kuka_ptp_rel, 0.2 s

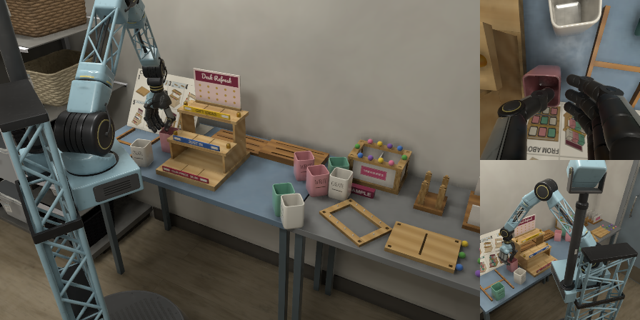R joints -46 41 4 107 -6 32 -68, 474 485 117, 0 0 -100, -53 85 0, 19, tips 0 -23 176, 30 20 178, 0 20 178, -30 20 178. Torso joints 599. Base. Camera -137 -1249 1020, 43 74 -52, 85 -52 -3

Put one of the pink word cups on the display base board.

PTP_REL {A1 -0.06, A2 1.21, A3 -0.10, A4 -0.10, A5 -0.18, A6 -1.12, A7 0.29}
GRIP(11.1)
SET_thumb({thumb_x 0.0, thumb_y 2.4, thumb_z 0.0})
SET_index({index_x 0.0, index_y -2.6, index_z 0.0})
SET_middle({middle_x 0.0, middle_y -2.6, middle_z 0.0})
SET_ring({ring_x 0.0, ring_y -3.3, ring_z 0.0})
